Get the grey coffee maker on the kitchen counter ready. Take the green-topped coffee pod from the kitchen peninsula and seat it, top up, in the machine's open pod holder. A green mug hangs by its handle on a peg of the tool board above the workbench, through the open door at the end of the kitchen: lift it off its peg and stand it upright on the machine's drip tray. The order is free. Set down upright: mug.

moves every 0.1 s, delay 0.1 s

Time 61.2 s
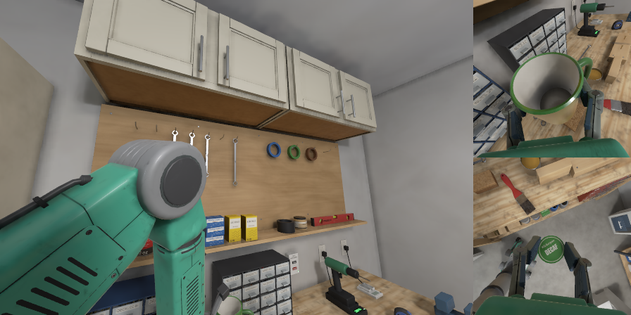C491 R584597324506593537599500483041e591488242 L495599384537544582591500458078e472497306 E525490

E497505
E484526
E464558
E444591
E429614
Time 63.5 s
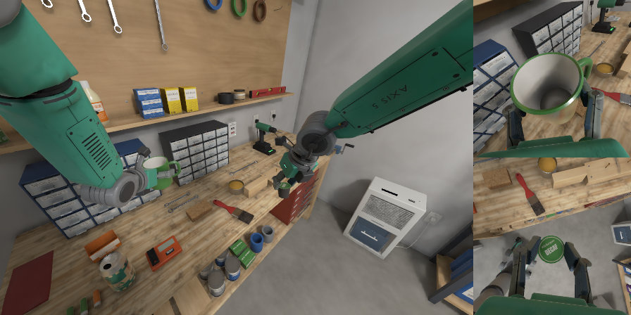C531 R538582348491593536597500526041e579473275 L432584366500544590600500500078e446481287 E500530

B483465573
B482463578
B481461581
B481460583
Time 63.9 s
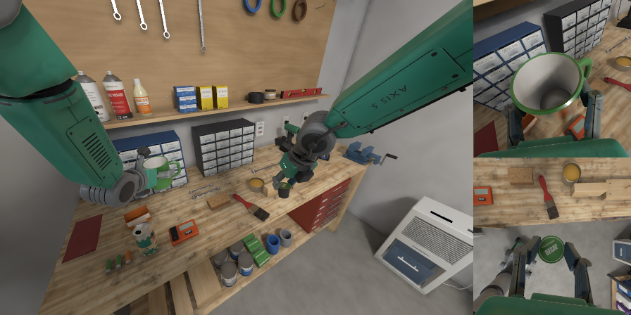C531 R538582348491593536597500526041e579473275 L432584366500544590600500500078e445482288 E500530

B481460583
B481460582
B482461580
B483464576
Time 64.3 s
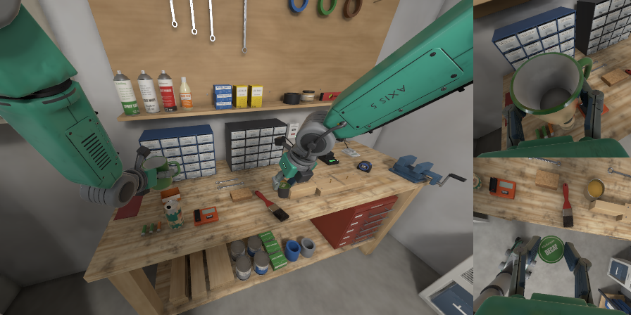C531 R538582348491593536597500526041e578473276 L431584366500544590600500500078e444482288 E500530

B484467570
B485470563
B487473556
B488478547
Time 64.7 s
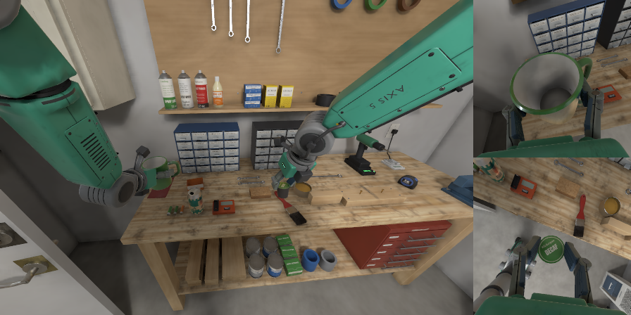C531 R537582348490593536597500526041e577473276 L431584366500544590600500500078e443482288 E500530

B490482537
B493487527
B496492517
hold
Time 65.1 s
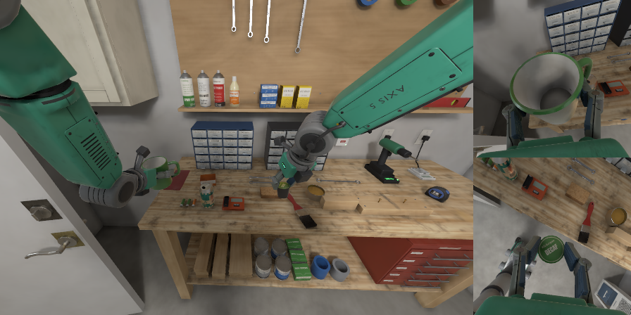C531 R537582348490593537597500526041e576473277 L431584366500544590600500500078e442482287 E500530

B500500505
B501501510
B501501518
B501501526
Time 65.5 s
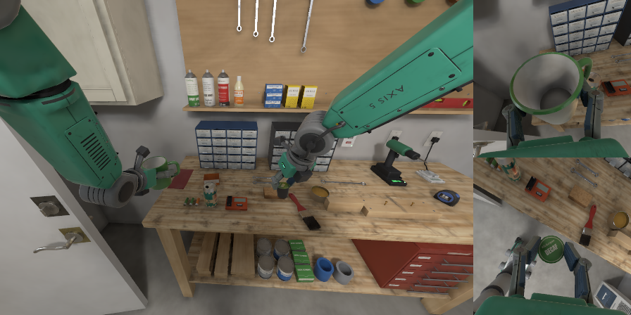C531 R537582348490593536597500526041e577473276 L431584366500544590600500500078e443482286 E500530

B501501533
B502501539
B502502546
B502502552
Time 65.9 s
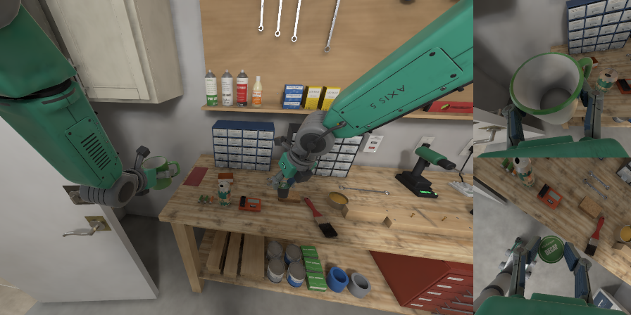C531 R537582348490593536597500526041e578473275 L431584366500544590600500500078e444482286 E500530

B502502558
B502502564
B502503569
B502503573
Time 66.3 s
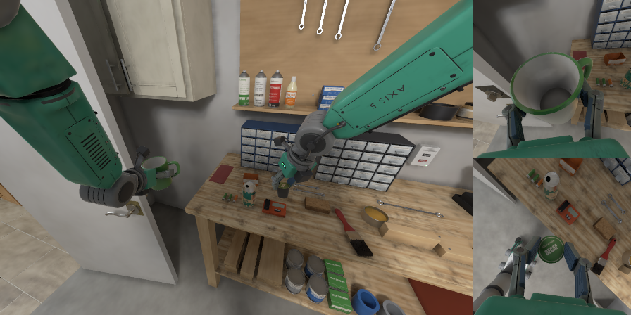C531 R537582348490593536597500526041e579473274 L431584366500544590600500500078e445482287 E500530

B503503576
B503503580
B503503583
B503503585
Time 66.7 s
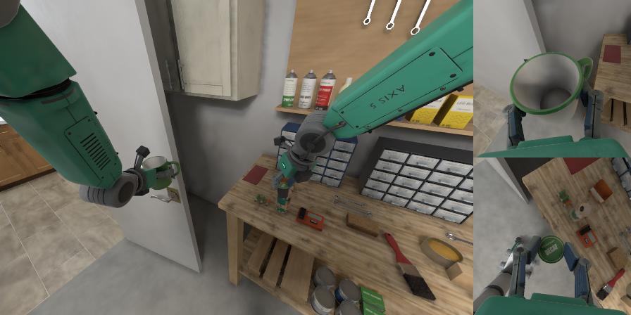C531 R537582348490593536597500526041e579473274 L431584366500544590600500500078e445482287 E500530

B503504587
B503504587
B503504588
R499498498 B503503587
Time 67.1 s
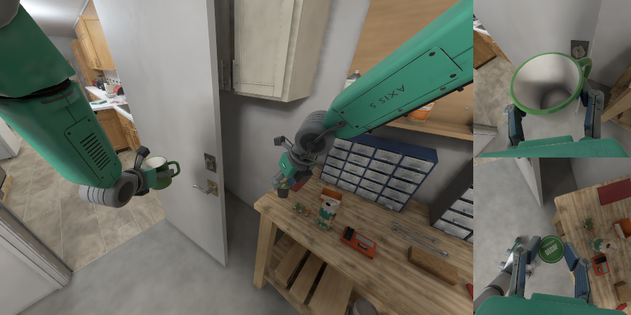C531 R537582348490593536597500526041e579473274 L431584366500544590600500500078e445482287 E500530

B503503586
B503503585
B502503583
B502503580
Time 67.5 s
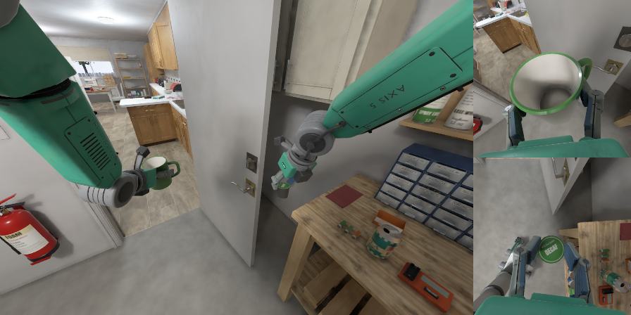C531 R537582348491593536597500526041e579473274 L431584366500544590600500500078e445482287 E500530

B503503576
B503503573
B502503568
B502503563
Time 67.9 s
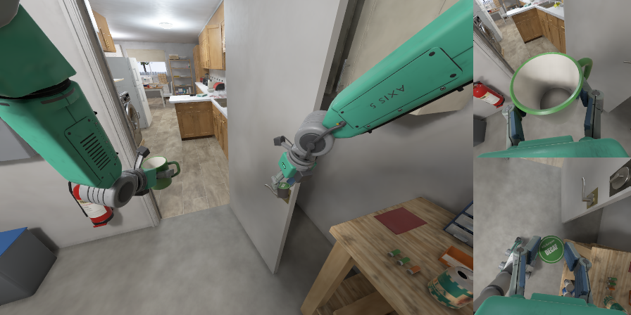C531 R537582348491593536597500526041e579473274 L431584366500544590600500500078e445482286 E500530

B502502558
B502502552
B501501545
B501501539
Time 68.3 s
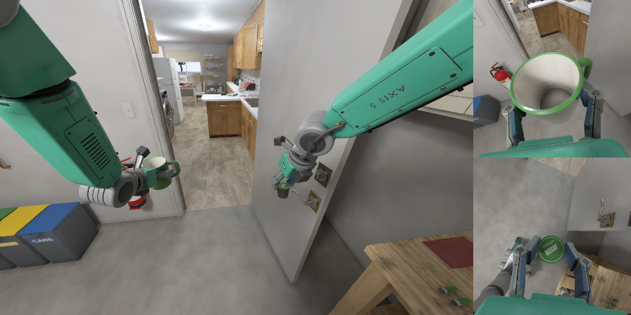C531 R537582348491593536597500526041e579473275 L431584366500544590600500500078e445482286 E500530

B501501533
B501501525
B501501518
B501501511
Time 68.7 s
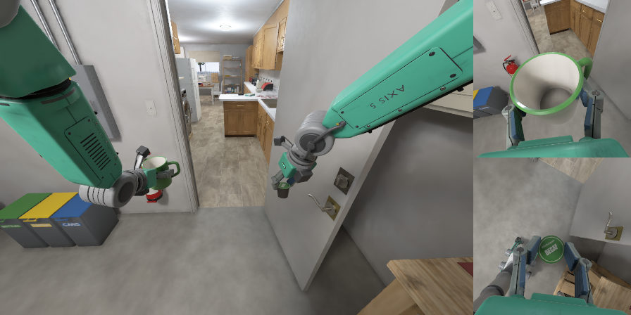C531 R537582348491593536597500526041e578473276 L431584366500544590600500500078e444482286 E500530

hold
hold
hold
hold
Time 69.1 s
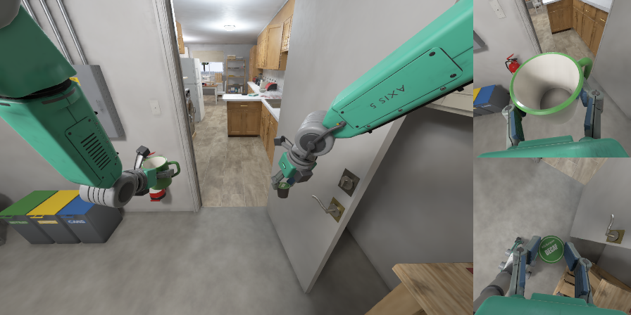C531 R537582348490593536597500526041e578473276 L431584366500544590600500500078e444482285 E500530

B502500500
B506500500
B512500500
B518500500
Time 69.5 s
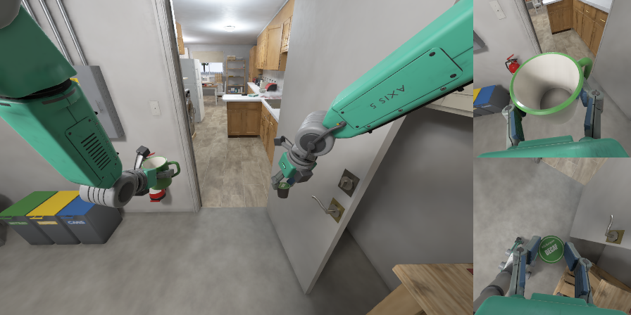C531 R537582348490593537597500526041e577473277 L431584366500544590600500500078e443482286 E500530

B524500500
B530501500
B535501500
B540500500
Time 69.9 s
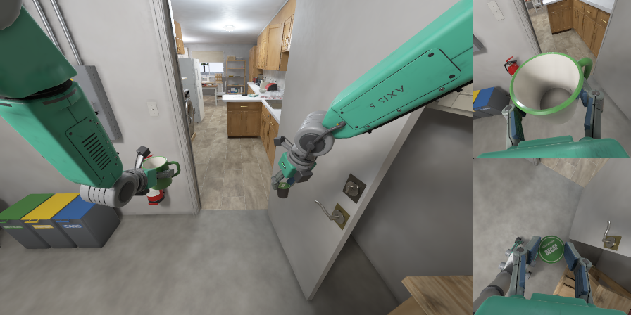C531 R537582348490593537597500526041e577473275 L431584366500544590600500500078e443482284 E500530

B545500500
B551501500
B555501500
B559500500
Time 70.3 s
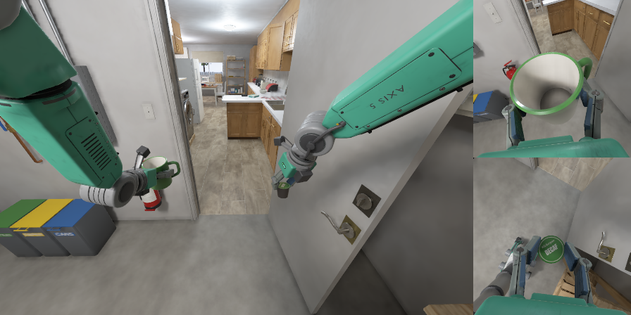C531 R537582348490593537597500526041e577473274 L431584366500544590600500500078e443482283 E500530

B562500500
B566501500
B568501500
B571501500
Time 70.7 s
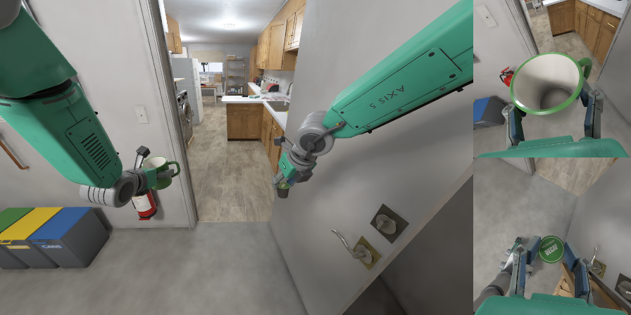C531 R537582348490593536597500526041e577473273 L431584366500544590600500500078e443482282 E500530

B573501500
B575501500
B577501500
B577501500
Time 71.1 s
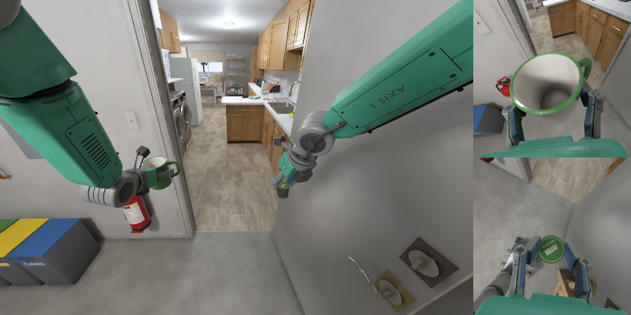C531 R537582348490593536597500526041e577473273 L431584366500544590600500500078e443482282 E500530

B578501500
B577500500
B577500500
B575501500
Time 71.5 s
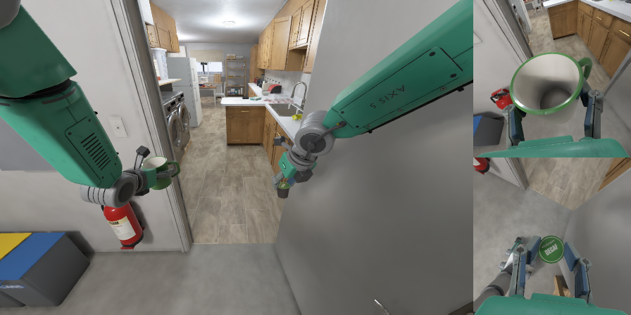C531 R537582348490593536597500526041e577473272 L431584366500544590600500500078e444482281 E500530

B574501500
B572501500
B570501500
B566501500
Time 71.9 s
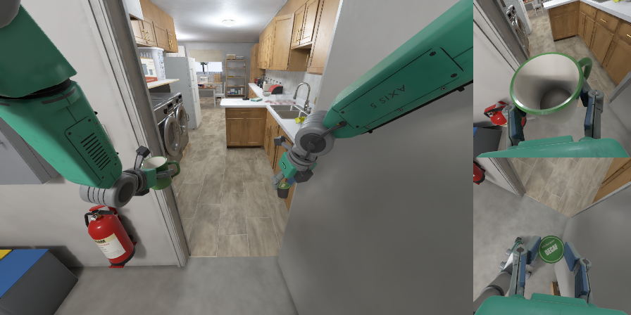C531 R537582348490593536597500526041e577473273 L431584366500544590600500500078e443482281 E500530

B563500500
B560500500
B556500499
B551501499
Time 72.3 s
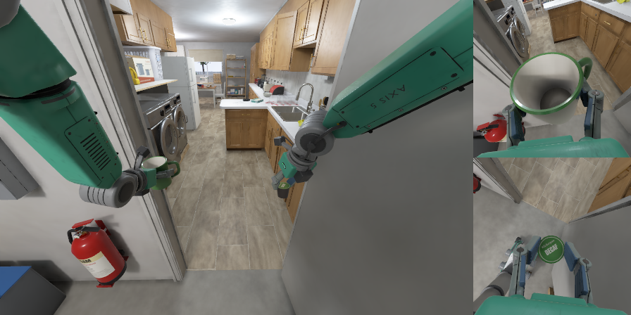C531 R537582347490593536597500526041e577473273 L431584366500544590600500500078e443482282 E500530

B546501500
B542501500
B537500500
B531500500
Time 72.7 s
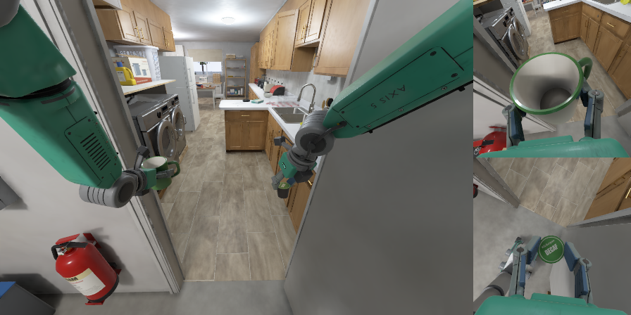C531 R537582347490593536597500526041e577473274 L431584366500544590600500500078e443481283 E500530

B526500500
B520500500
B514500500
B508500500
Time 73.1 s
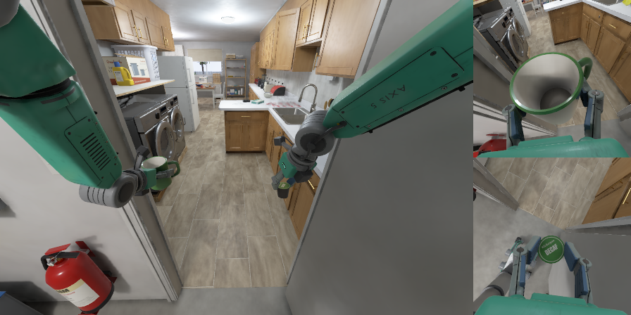C531 R537582347490593536597500526041e577473276 L431584365500544590600500500078e443481285 E500530

B505500500
B509500500
B520500500
B533500500
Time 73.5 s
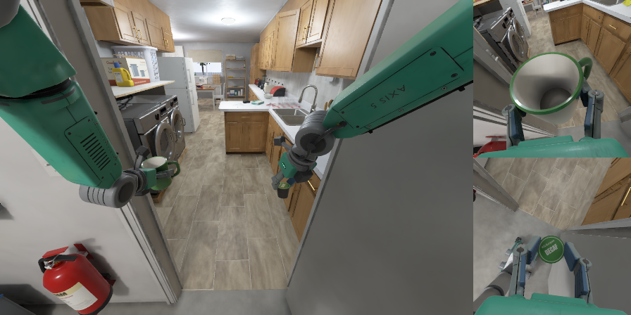C530 R537582348490592537597500526041e577473278 L431583366500544590600500500078e443482287 E500530

B544500500
B554500501
B561500501
B566500500
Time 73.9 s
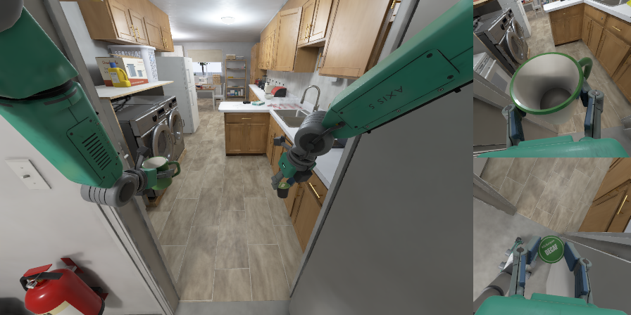C531 R537582348490593536597500526041e577473274 L431584366500544590600500500078e443482283 E500530

B567500500
B567500500
B564500500
B558500500
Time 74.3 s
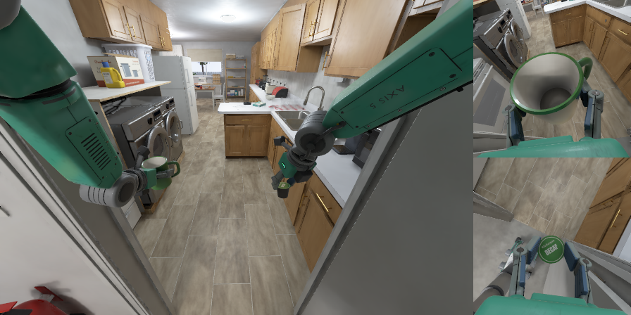C531 R537582348490593536597500526041e577473276 L431584366500544590600500500078e443482285 E500530

B550500500
B540500500
B528500500
B515500500
